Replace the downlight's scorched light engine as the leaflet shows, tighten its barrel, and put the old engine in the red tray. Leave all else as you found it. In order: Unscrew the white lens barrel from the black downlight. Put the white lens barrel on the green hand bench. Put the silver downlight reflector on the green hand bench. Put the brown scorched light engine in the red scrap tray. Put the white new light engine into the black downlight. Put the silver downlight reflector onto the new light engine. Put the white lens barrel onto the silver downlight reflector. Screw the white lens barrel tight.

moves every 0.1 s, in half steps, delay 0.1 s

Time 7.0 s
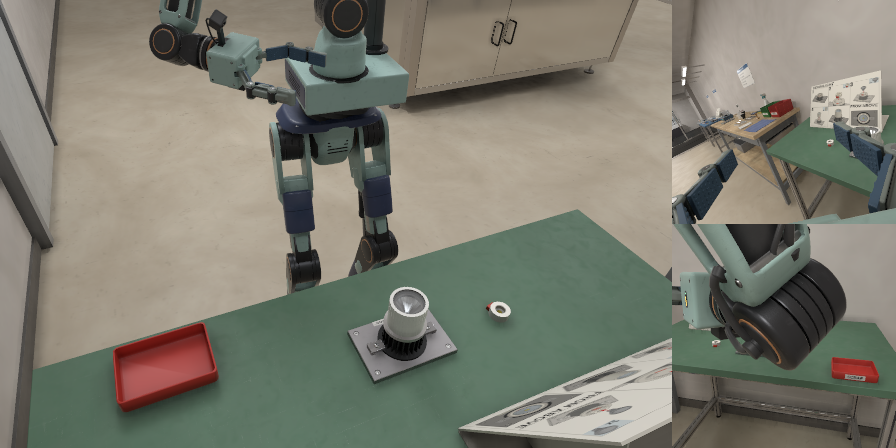C540 R493586452595507469468507405138e452510518

hold
B505499500
B518497500
B534495500
B546494500
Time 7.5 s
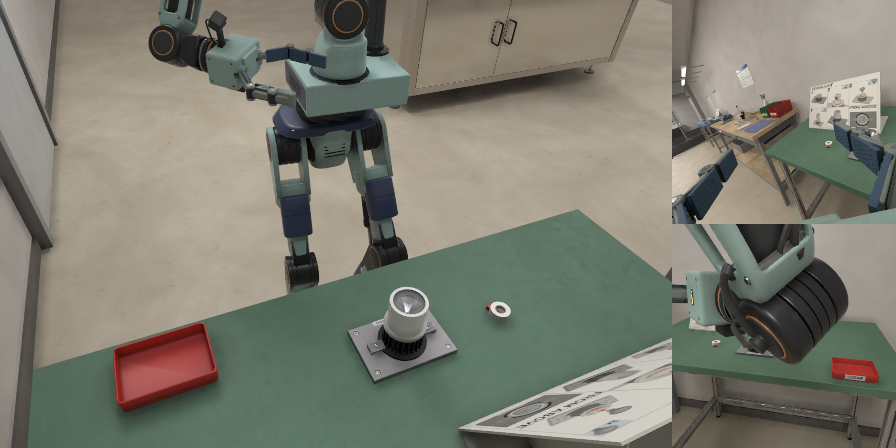C540 R493585448595506468468507406138e452510515

B549493500
B544494500
B531496500
B514498500
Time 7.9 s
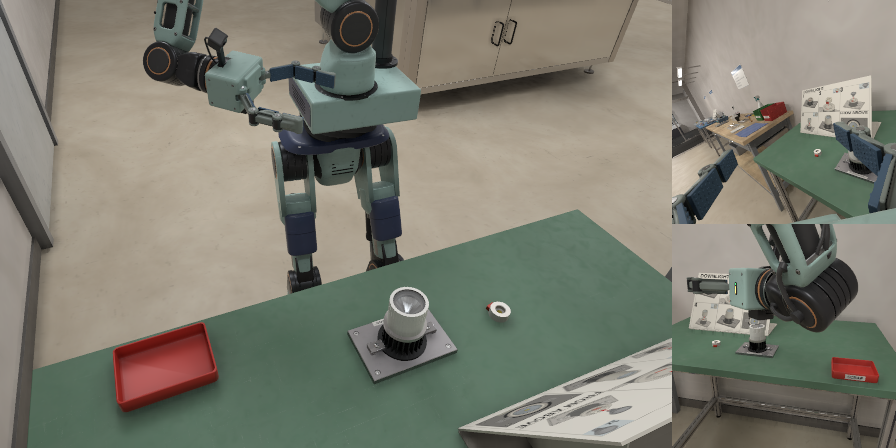C540 R497586427595507469468508405138e456510496

hold
hold
hold
hold
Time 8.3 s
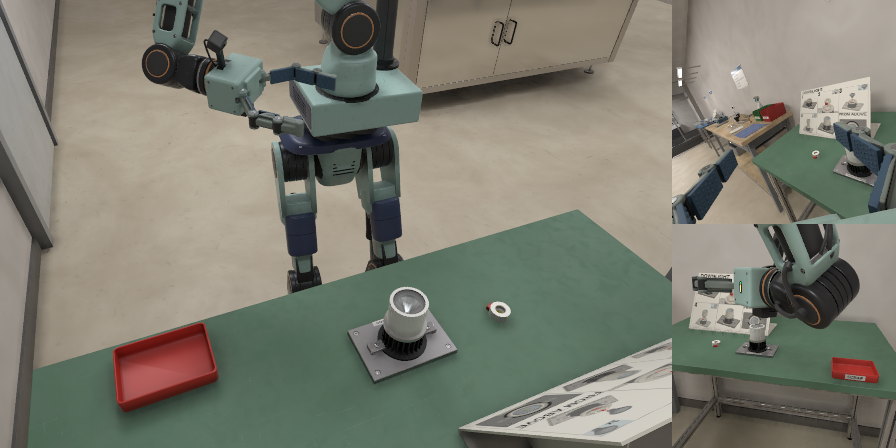C540 R498586426595507469468507405138e457510492

hold
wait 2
R501502498
R501508498504498501500
R503514495507496504500
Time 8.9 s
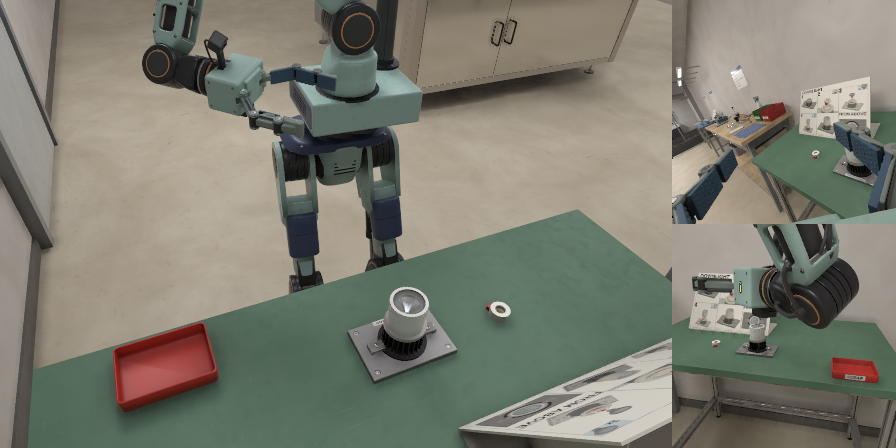C540 R498586426595507469468507405138e457510492

R506520492512494505500e507502478
R509526487514494507500e509502471
R511530485516492508500e510504467
R511536485519490512500e514504464
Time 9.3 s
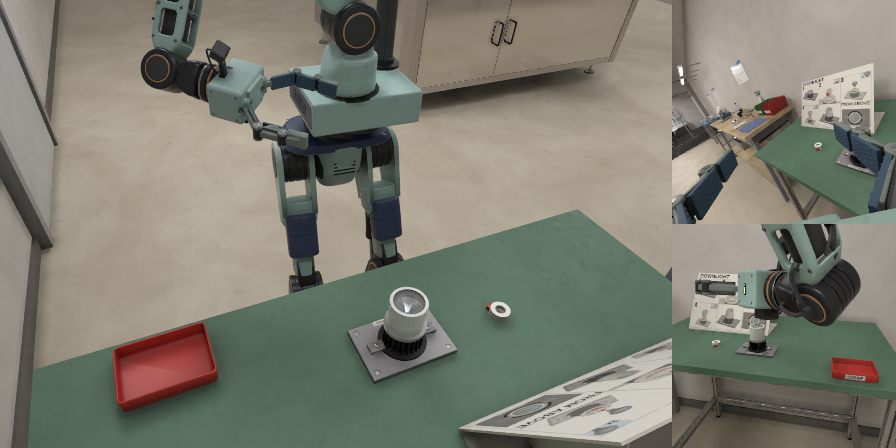C540 R499590424596512473472514405138e457510488

R510542483520490514500e516504459
R512546481523490517500e522506455
R514550480525490518500e527504452
R515552478526490522500e532506449
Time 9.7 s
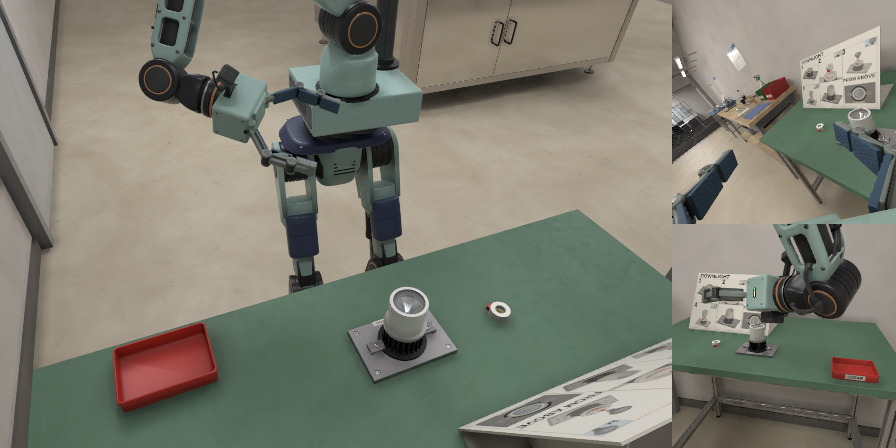C540 R501599421596524484477526406138e460512479

R515554476525490525500e536506448
R514556474525490527500e542506446
R514556472526490531500e548506445
R515554467523492533500e555506447
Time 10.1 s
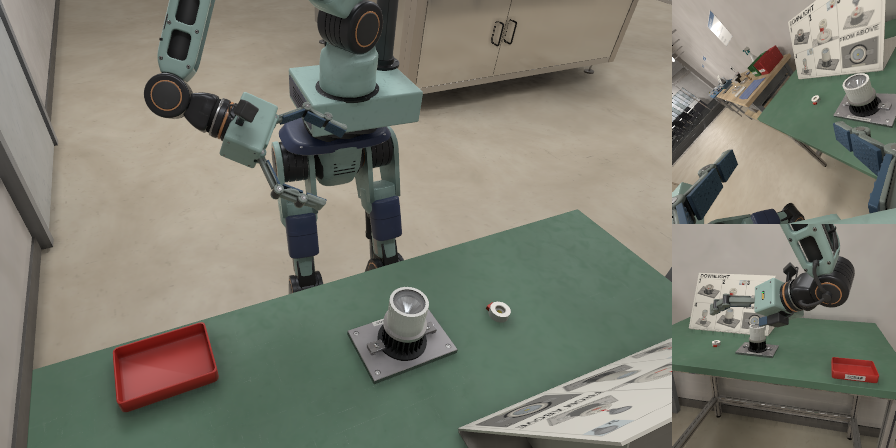C540 R504611416591542498479541411138e468514467

R514552466521492536500e562506450
R514550464520492538500e566508452
R514546457516494539500e572508457
R517540454512496540500e577506462
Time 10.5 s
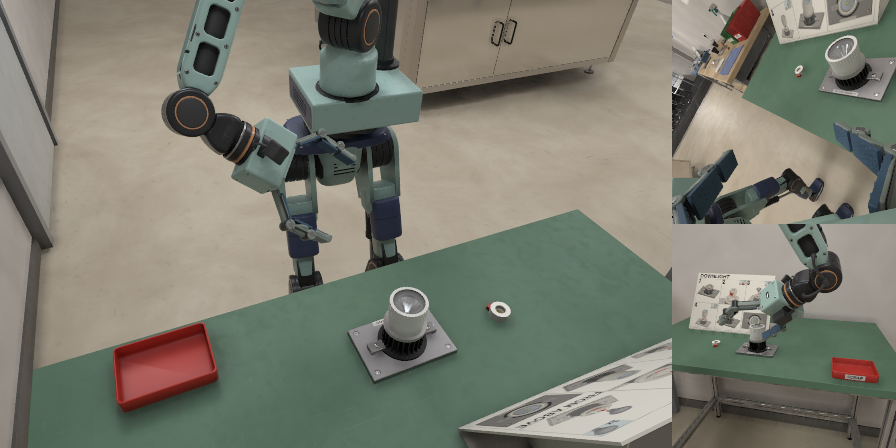C540 R507623407574565514472550418138e484517453

R517534452508496541500e578506466
R520528450504496540500e581506471
R524522447501496539500e583508477
R527514444497498538500e581506484
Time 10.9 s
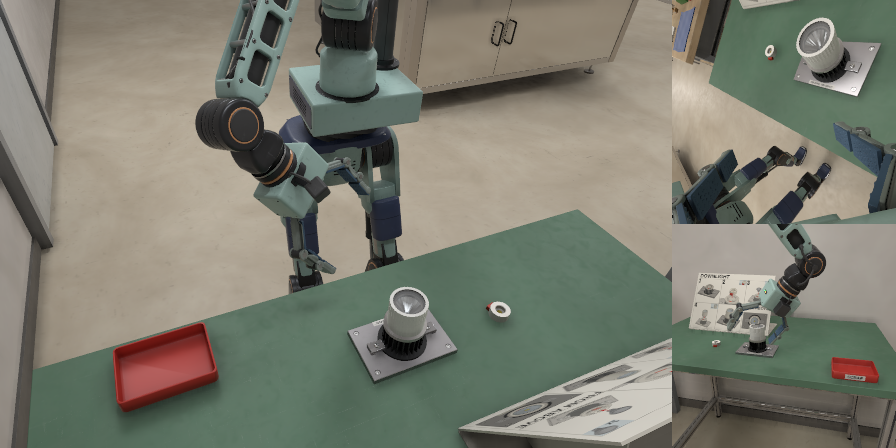C540 R510630398555581521462547420138e496518447

R531508443495498536500e580506490
R535500444492498535500e579506495
R537494443489498532500e574506500
R538490447486498528500e569504505
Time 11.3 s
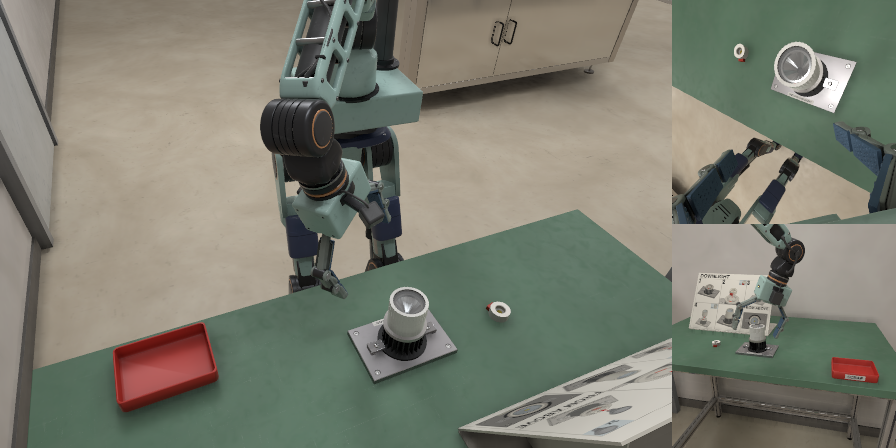C540 R516632385531593520452533419138e513520444

R541488450485498524500e564504509
R543484456487498522500e558504510
R541482459486498518500e552504512
R539482466485500516500
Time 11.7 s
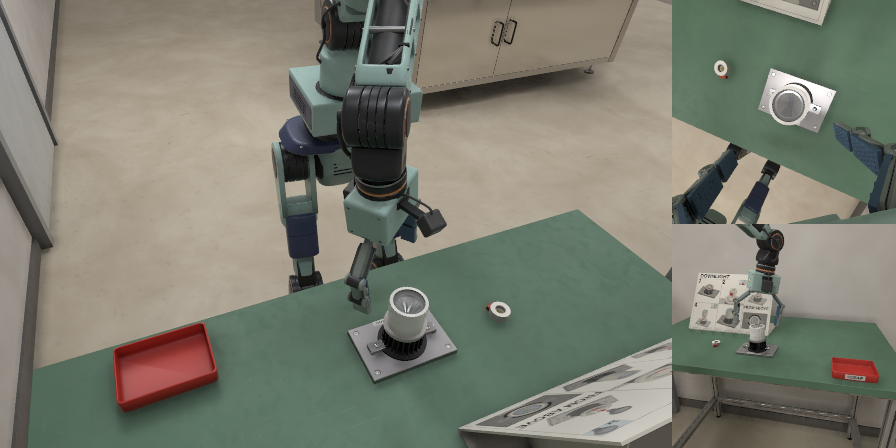C540 R525629374512599511449516416138e527522445

R536484470489500513500
R531484476490498509500
R524490482491498506500
R516492488
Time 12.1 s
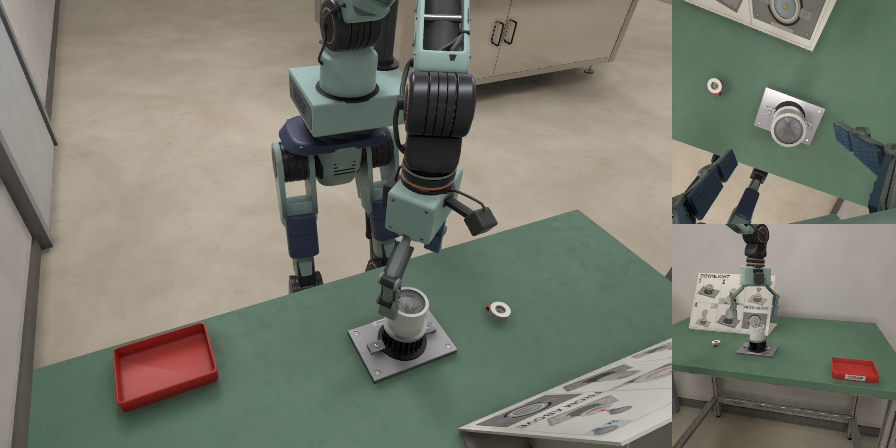C540 R533626367502600502448503414138e536522447

R507496494497500503500
hold
R502500501
hold
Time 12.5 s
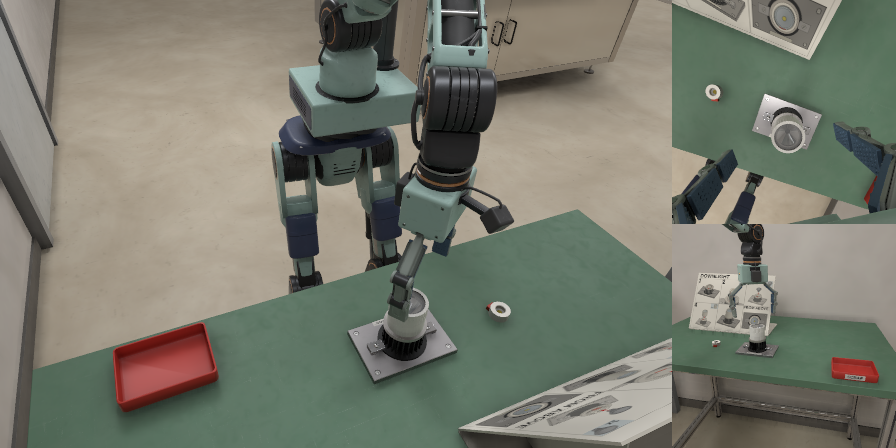C540 R534625366500600500448500414138e537522448

hold
R494510500502500500484
R487520499502500500465
R487528499502500500500
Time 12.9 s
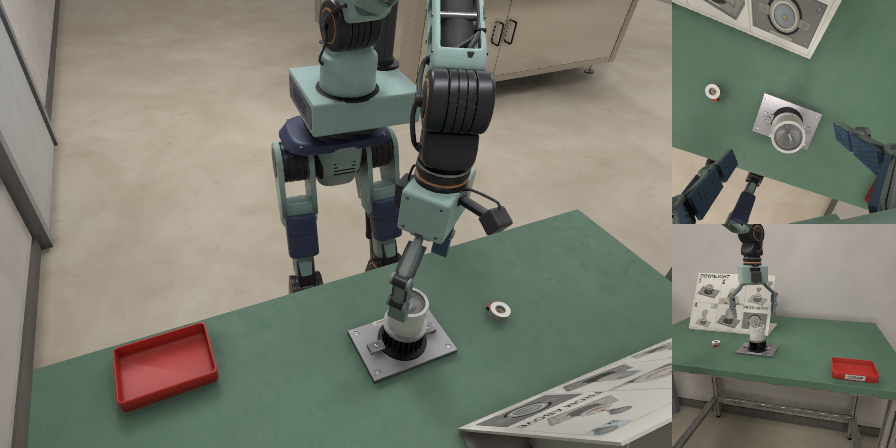C540 R533626366500600500448500414136e537523447

R490530500502500501460
R492532500502500501464
R494530500500500500463
R496530501
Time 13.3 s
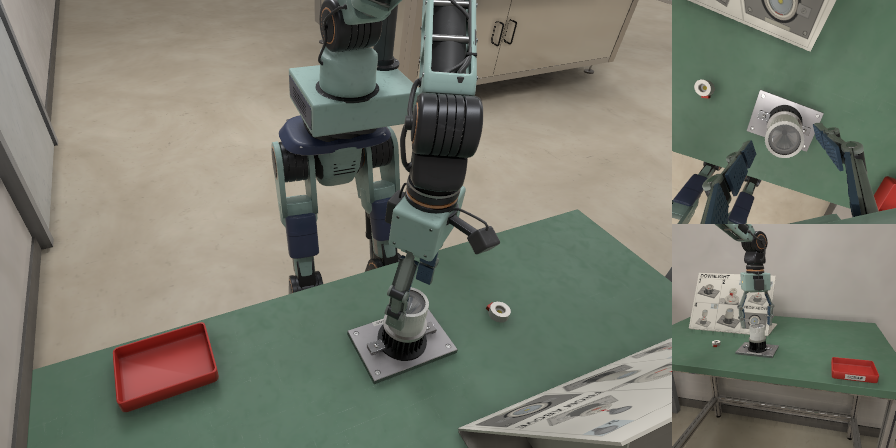C540 R532633366500600502449502414085e537526445

R500526502
R502516500
hold
hold
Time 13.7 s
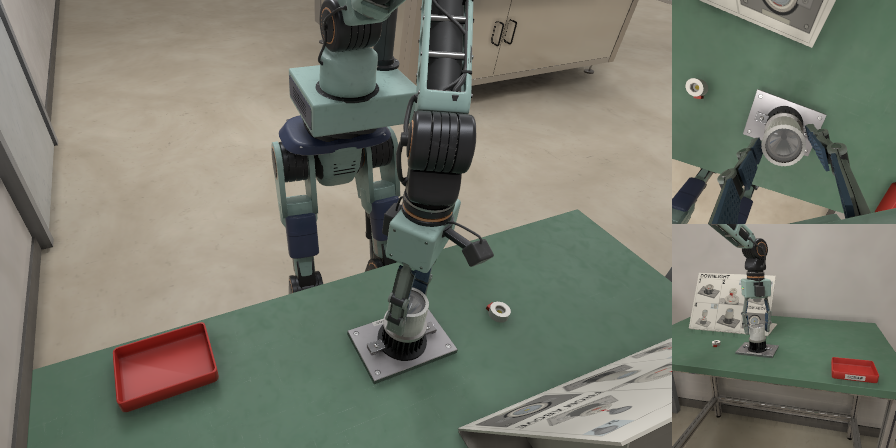C540 R531637366500600502449501414070e537527443

R500500500500500500475
R500500500
hold
hold
hold
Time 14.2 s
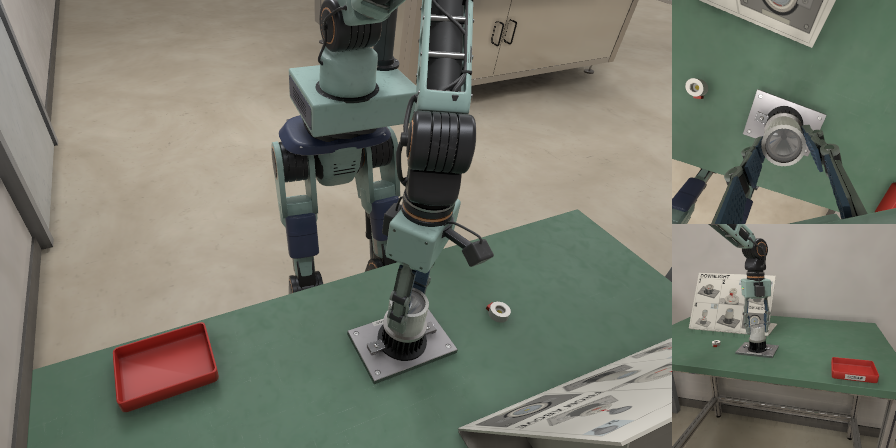C540 R531637366500600502448501414057e537527443

hold
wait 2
R500500500500454500500
R500500500500408500500
R500500500500388500500
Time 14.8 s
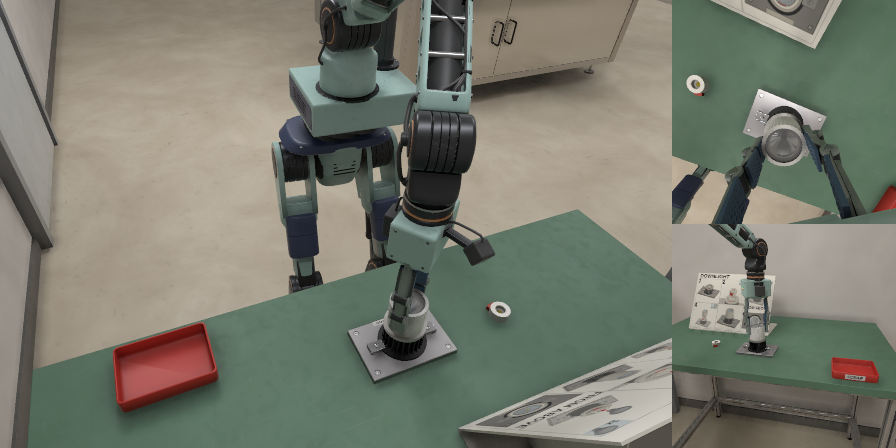C540 R531637366500600502459501409057e536527443

R500500500500388498500
R498500500501388498500
R498500500501390498500
R498500500501390498500
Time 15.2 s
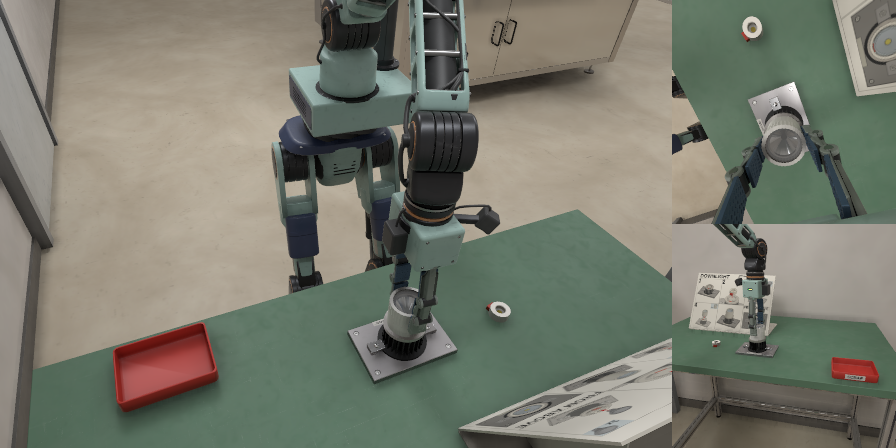C540 R531637366499600501541502409057e530525442

R498500500501388498500
R498500500501390498500
R499500502500390498500
R499500502500390498500
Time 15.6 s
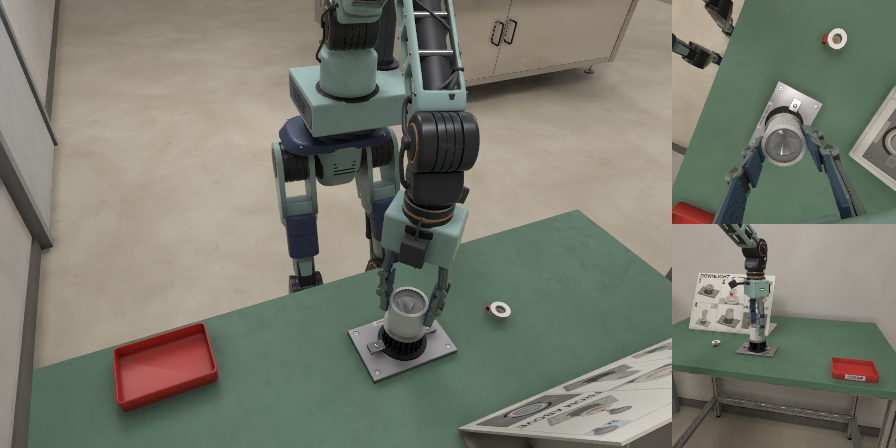C540 R532637366499600502595501468057e523525441

R498500500501388498500
R496500501502390500500
R496500501501388498500
R496502501501390498500
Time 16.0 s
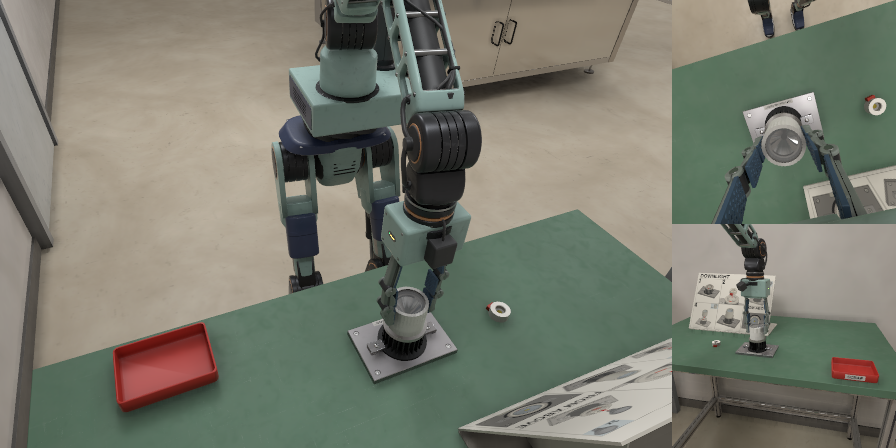C540 R532637366499600501587500549057e517524441

R496502501501390498500
R496502501504390499500
R496502501504390499500
R496502501504388499500
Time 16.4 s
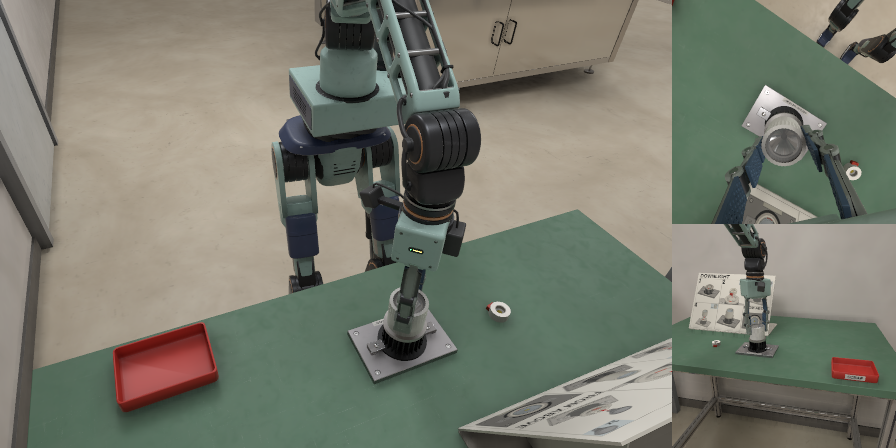C540 R532637366500600501523500597057e510525440

R494502501504390499500
R494502501502392500500
R494502501502390500500
R496502501502396500500
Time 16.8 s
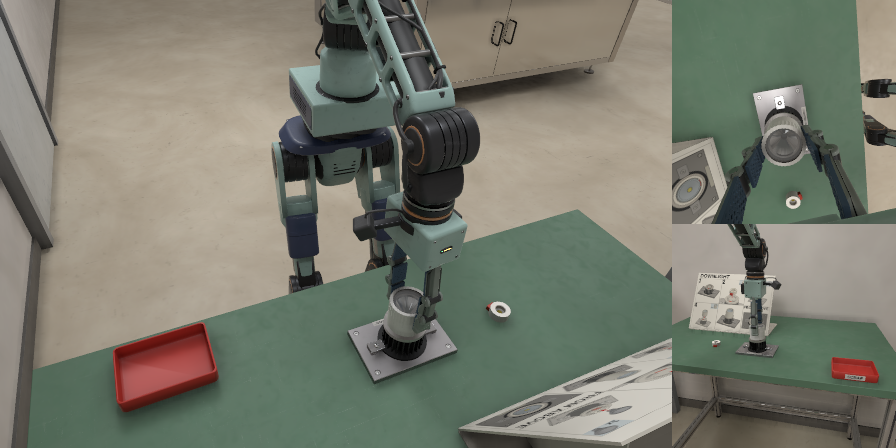C540 R532636366500600501443500582057e503527439

R496502501502406500512
R496502501502444501500
hold
R502502501500498500500
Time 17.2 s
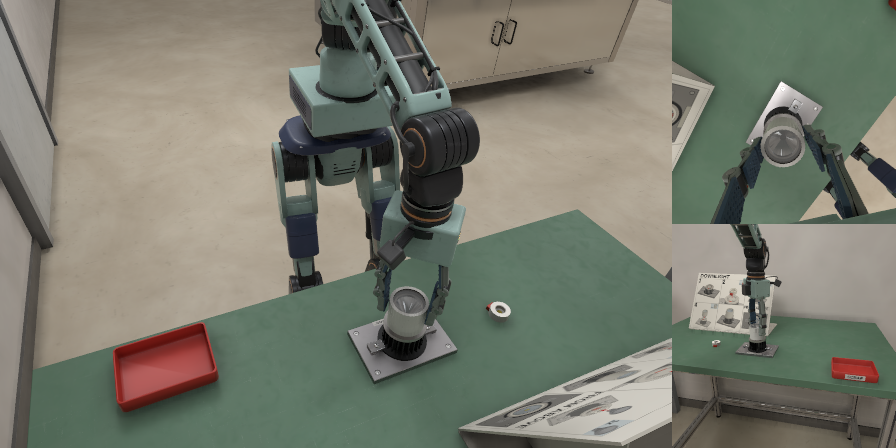C540 R531637366499600502405499532066e499530437

hold
hold
R500500500500546500500
R500500500500592500500
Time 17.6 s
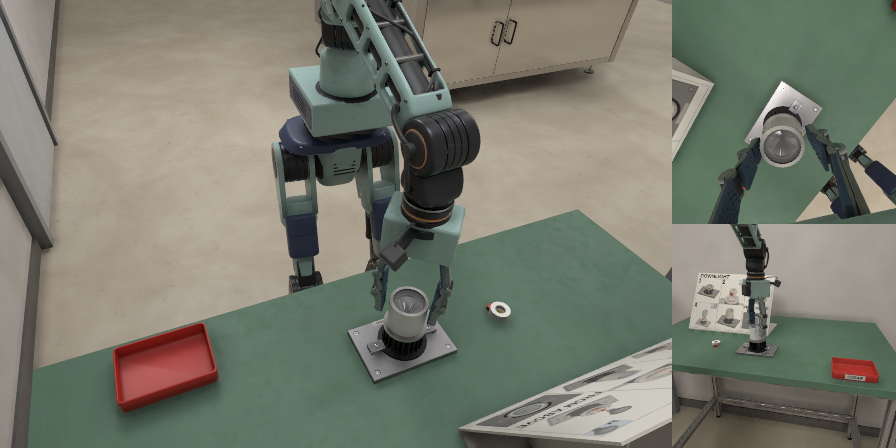C540 R531637366499600502405499531069e499530437

R500498500500610500500
R500498500500610502500
R500500500500610502500
R502500500500610502500
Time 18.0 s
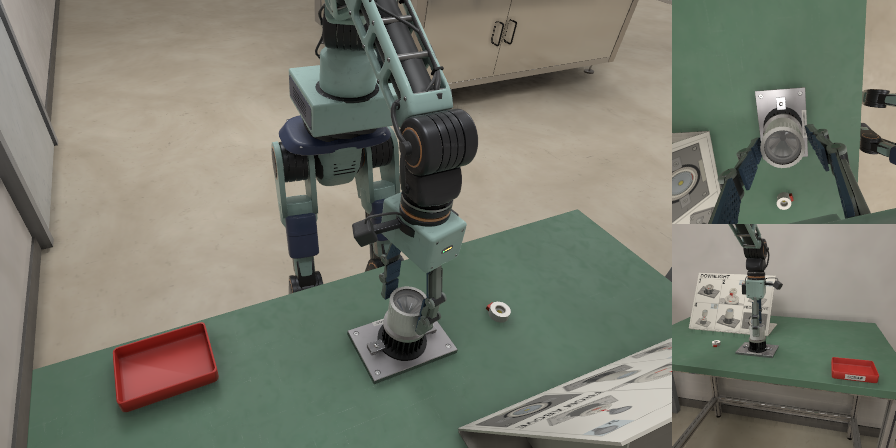C540 R531637366500600502452498588069e504527438

R500500500499610502500
R500498498499610502500
R500500500500610500500
R500500500500610500500
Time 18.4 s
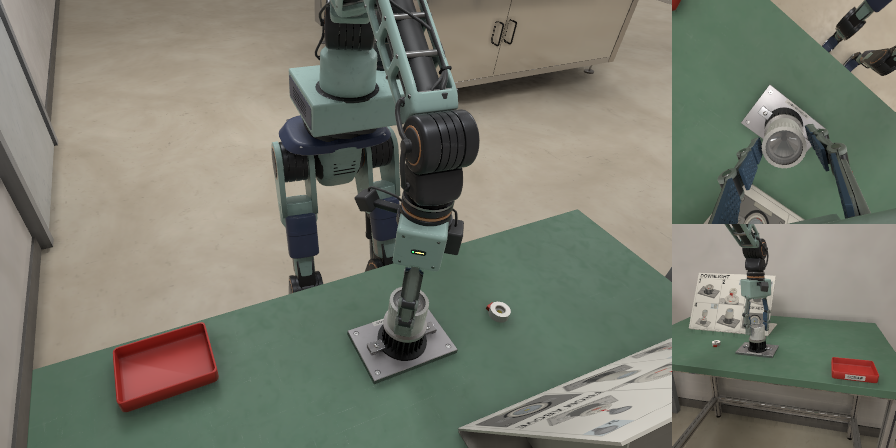C540 R531637366500600501542499591069e513525440

R500500500500610502500
R502498500500610502500
R502500500500610502500
R500500500500612500500
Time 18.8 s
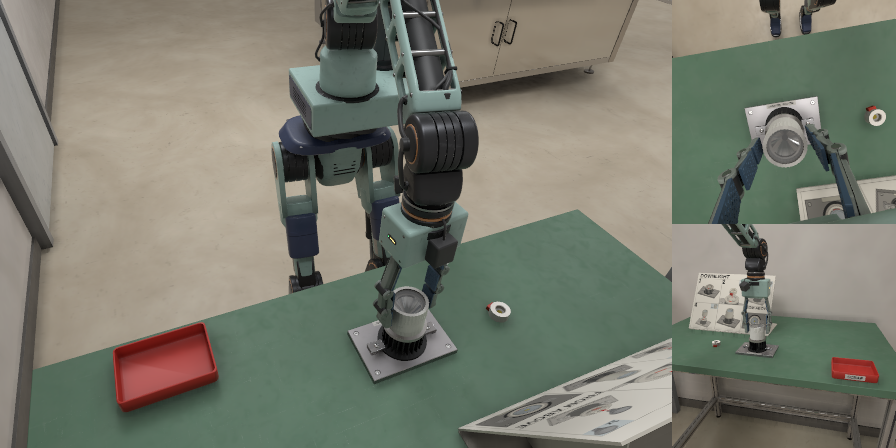C540 R531637366500600502592499540069e518525441

R500500500500612500500
R500498500499610502500
R502500500500610502500
R500500500500610502500
